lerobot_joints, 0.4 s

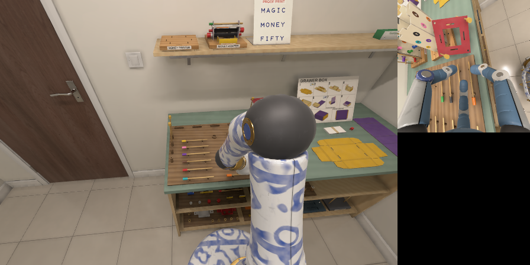R joints -12 20 -4 136 -85 40 -51, 462 -104 939, 36 -61 -71, -58 45 -68, 30, tips 0 -23 146, 20 11 146, -20 11 147. Torso joints 534. Base. Head -2 43. Camera 22 149 1563, 73 -2 -68, -3 -100 0
{"j1.pos": -12.0, "j2.pos": 20.2, "j3.pos": -3.6, "j4.pos": 135.7, "j5.pos": -85.1, "j6.pos": 39.8, "j7.pos": -50.9, "grip.pos": 21, "thumb_x.pos": 0.0, "thumb_y.pos": -23.2, "thumb_z.pos": 146.5, "index_x.pos": 20.1, "index_y.pos": 11.4, "index_z.pos": 146.1, "middle_x.pos": -19.8, "middle_y.pos": 11.3, "middle_z.pos": 146.6, "t1.pos": 533.9, "forward.pos": 0.0, "left.pos": 0.0, "turn_left.pos": 0.0, "pan.pos": -1.6, "tilt.pos": 43.2}

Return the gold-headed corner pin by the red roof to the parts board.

{"j1.pos": -9.9, "j2.pos": 32.8, "j3.pos": -10.9, "j4.pos": 143.7, "j5.pos": -119.1, "j6.pos": 52.7, "j7.pos": -32.7, "grip.pos": 21, "thumb_x.pos": 0.0, "thumb_y.pos": -22.6, "thumb_z.pos": 146.6, "index_x.pos": 20.4, "index_y.pos": 11.5, "index_z.pos": 146.2, "middle_x.pos": -20.1, "middle_y.pos": 11.4, "middle_z.pos": 146.7, "t1.pos": 533.9, "forward.pos": 0.2, "left.pos": 0.0, "turn_left.pos": 0.0, "pan.pos": -1.7, "tilt.pos": 43.1}
